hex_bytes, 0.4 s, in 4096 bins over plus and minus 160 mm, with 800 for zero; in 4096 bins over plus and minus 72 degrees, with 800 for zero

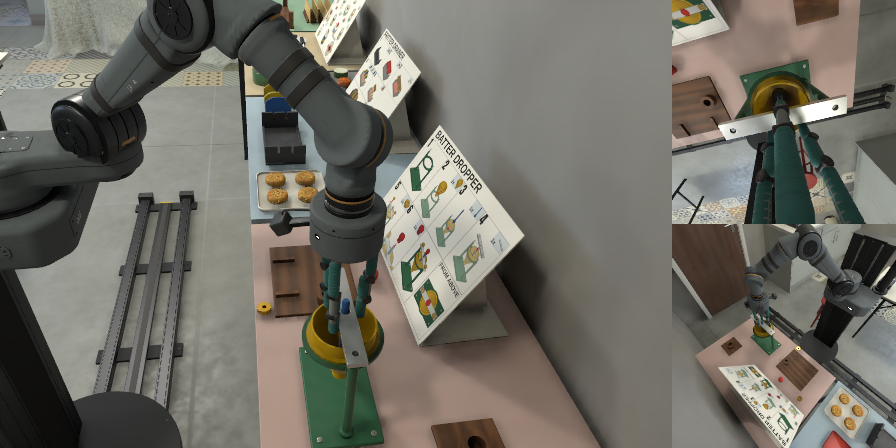R 35 575 545, 0 100 0, 63 0 -78, 43. Base. Camera 1541, 3 60 80, 100 -5 0

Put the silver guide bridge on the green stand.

8007FE86E800800800BB9800800800
